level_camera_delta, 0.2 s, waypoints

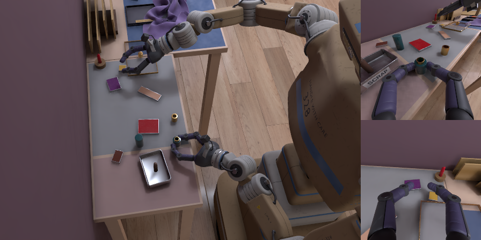R -164 1034 865, -87 45 -18, -20 1 98, 29, tips 0 -23 146, 0 22 147. L 23 1086 591, -77 34 53, 57 0 82, 20, tips 0 18 145, 0 -19 146. Base. Camera 1103, 2 85 53, 100 -3 0

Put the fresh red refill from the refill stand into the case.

R470496525501519500501t500499500i500500500 L500501500500500500486t500491496i500516494 B500500500
